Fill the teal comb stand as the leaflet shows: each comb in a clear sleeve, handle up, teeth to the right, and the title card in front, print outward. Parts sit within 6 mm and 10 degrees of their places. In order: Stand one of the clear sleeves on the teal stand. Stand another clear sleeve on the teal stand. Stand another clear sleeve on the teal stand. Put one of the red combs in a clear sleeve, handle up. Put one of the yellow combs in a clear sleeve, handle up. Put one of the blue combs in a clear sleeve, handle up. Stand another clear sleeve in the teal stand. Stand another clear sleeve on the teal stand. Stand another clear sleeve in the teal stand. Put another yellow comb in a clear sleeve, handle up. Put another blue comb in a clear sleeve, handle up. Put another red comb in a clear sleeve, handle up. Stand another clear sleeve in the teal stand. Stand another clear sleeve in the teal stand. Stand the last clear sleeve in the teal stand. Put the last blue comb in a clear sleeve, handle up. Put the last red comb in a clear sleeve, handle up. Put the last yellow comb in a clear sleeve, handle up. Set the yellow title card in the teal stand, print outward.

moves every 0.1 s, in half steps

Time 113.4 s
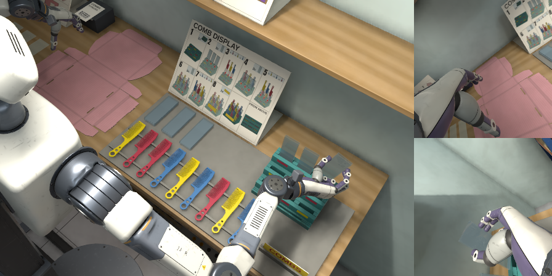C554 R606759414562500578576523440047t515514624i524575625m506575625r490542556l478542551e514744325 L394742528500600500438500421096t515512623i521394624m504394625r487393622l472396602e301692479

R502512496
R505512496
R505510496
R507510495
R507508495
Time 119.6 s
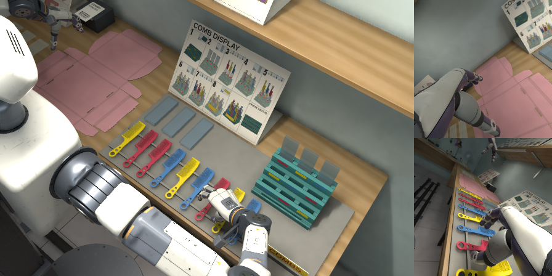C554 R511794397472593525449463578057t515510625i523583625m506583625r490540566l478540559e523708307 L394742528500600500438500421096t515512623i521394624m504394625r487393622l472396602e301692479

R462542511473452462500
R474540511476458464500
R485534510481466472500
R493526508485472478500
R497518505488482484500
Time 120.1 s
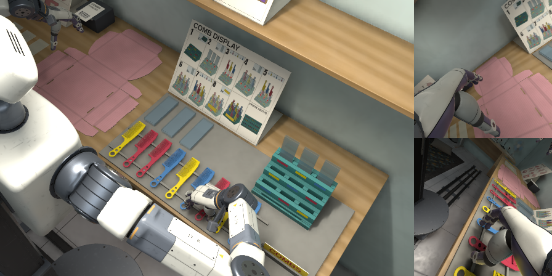C554 R506803399493600501420494559057t515510625i523583625m506583625r490540566l478540559e525717316 L394742528500600500438500421096t515512623i521394624m504394625r487393622l472396602e301692479

R499510502494488490500
R499506502
R500502500499498497500
hold
hold
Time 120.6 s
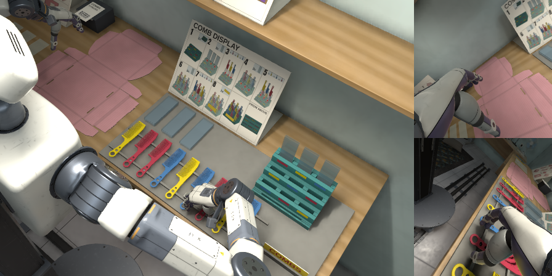C554 R506804399499600498416500555057t515510625i523583625m506583625r490540566l478540559e526719318 L394742528500600500438500421096t515512623i521394624m504394625r487393622l472396602e301692479

hold
R500502500t500505500i500495500m500495500
R499504497499500502500
R499508497i500495500m500495500
R499508497t500504500i500495500m500495500
R500512500t500504500i500495500m500495500
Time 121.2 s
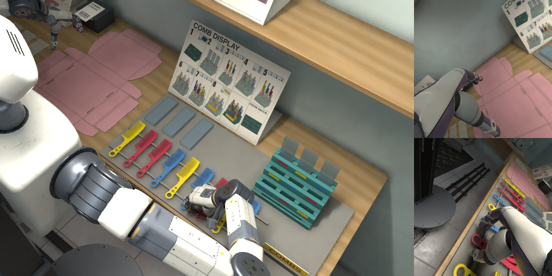C554 R506806399498600497416500555046t515516625i523577625m506577625r490540566l478540559e526720318 L394742528500600500438500421096t515512623i521394624m504394625r487393622l472396602e301692479

R500516500t500504500i500495500m500495500
R500518500t500504500i500495500m500495500
R500516500t500505500i500495500m500495500
R500510500t500505500i500495500m500495500
Rt500505500i500495500m500495500
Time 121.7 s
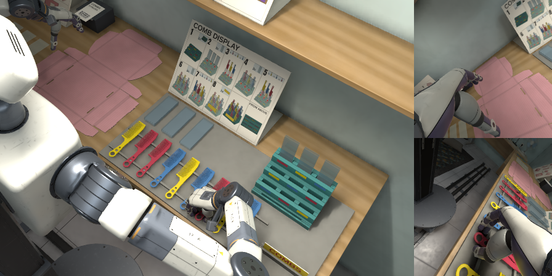C554 R506809399498600497416500555031t515522625i523568625m506568625r490540566l478540559e525722319 L394742528500600500438500421096t515512623i521394624m504394625r487393622l472396602e301692479

Rt500505500i500495500m500495500
Rt500506500i500495500m500495500
Rt500506500i500495500m500495500
Rt500501500i500499500m500495500
Rt500505499i500498499m500498499
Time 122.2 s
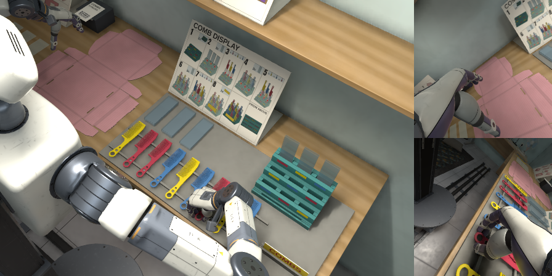C554 R506809399498600497416500555021t515527625i524563626m506562626r490540566l478540559e525722319 L394742528500600500438500421096t515512623i521394624m504394625r487393622l472396602e301692479

Rt501511497i499495498m500497498r500500498l501500499
Rt501517495i499493498m500495497r500500497l501500497
Rt501517495i499492498m499493497
Rt501517495i499491498m499492497r500500497l501500497
Rt501516495r500500497
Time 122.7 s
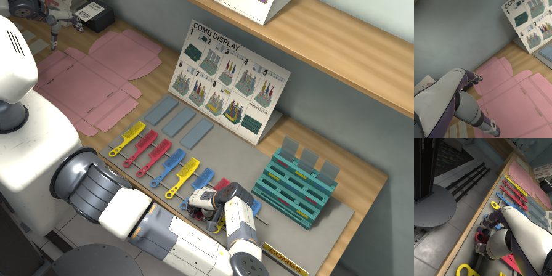C554 R506809399498600497416500555018t515529624i524562626m506562625r490540563l479540556e525722319 L394742528500600500438500421096t515512623i521394624m504394625r487393622l472396602e301692479

R500490500l500500498
R500480500501500503500r500500497l500500498
R501474498507506508500
R501474494512514516500r500501497l500501498
R503466490521522525500
